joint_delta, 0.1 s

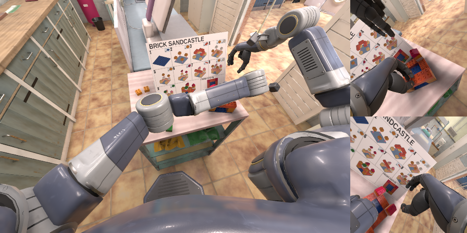R joints 68 84 -64 84 80 -77 1, 547 -378 1045, 1 0 -100, 98 20 1, 48, tips 14 16 124, 24 78 126, 6 78 125, -10 40 66, -21 39 60. L joints -46 81 -69 37 33 -82 71, 439 -326 937, 0 0 -100, -98 19 0, 6, tips 15 -35 124, 24 -55 126, 6 -56 126, -10 -40 66, -21 -39 60. Torso joints 542. Base. Camera 102 -15 1389, 53 -9 -84, -17 -99 0

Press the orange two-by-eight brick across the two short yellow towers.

R500500500500500500500501t500500500i500500500m500500500r500500500l500500500 L501493499502496505504495t500496500i500504500m500505500r500500500l500500500
